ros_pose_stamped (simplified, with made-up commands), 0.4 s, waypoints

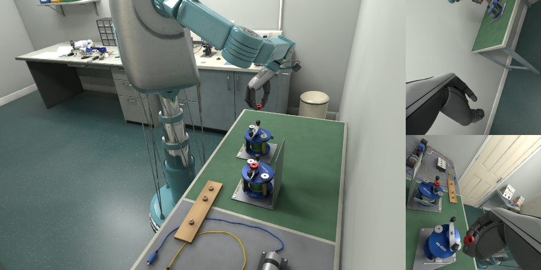R 273 -369 191, 0 0 -100, -100 -3 0, 16, tips 15 28 124, 24 60 126, 6 59 125. L 460 299 209, 31 14 -94, -42 91 0, 11, tips 16 -28 124, 16 -65 125, 6 -43 74. Base. Camera -189 -1177 656, 24 81 -53, 94 -33 -9
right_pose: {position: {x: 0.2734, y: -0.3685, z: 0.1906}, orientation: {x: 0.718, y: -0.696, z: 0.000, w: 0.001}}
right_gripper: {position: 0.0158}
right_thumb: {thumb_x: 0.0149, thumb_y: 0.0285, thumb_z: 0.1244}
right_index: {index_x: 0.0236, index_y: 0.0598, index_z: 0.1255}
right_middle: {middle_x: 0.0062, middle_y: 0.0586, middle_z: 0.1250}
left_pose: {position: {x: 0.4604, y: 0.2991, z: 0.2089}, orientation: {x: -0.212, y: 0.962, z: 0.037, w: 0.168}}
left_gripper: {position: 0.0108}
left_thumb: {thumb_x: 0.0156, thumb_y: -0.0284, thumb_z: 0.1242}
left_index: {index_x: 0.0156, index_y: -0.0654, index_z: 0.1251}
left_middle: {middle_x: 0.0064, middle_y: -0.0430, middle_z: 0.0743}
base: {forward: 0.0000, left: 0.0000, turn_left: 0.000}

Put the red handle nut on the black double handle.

right_pose: {position: {x: 0.2719, y: -0.3701, z: 0.1905}, orientation: {x: 0.718, y: -0.697, z: 0.000, w: 0.000}}
right_gripper: {position: 0.0008}
right_thumb: {thumb_x: 0.0160, thumb_y: 0.0397, thumb_z: 0.1217}
right_index: {index_x: 0.0223, index_y: 0.0519, index_z: 0.1230}
right_middle: {middle_x: 0.0061, middle_y: 0.0555, middle_z: 0.1239}
left_pose: {position: {x: 0.4589, y: 0.2975, z: 0.2103}, orientation: {x: -0.212, y: 0.962, z: 0.038, w: 0.169}}
left_thumb: {thumb_x: 0.0155, thumb_y: -0.0279, thumb_z: 0.1242}
left_index: {index_x: 0.0153, index_y: -0.0646, index_z: 0.1251}
left_middle: {middle_x: 0.0063, middle_y: -0.0429, middle_z: 0.0737}
base: {forward: -0.0327, left: -0.0312, turn_left: -0.003}
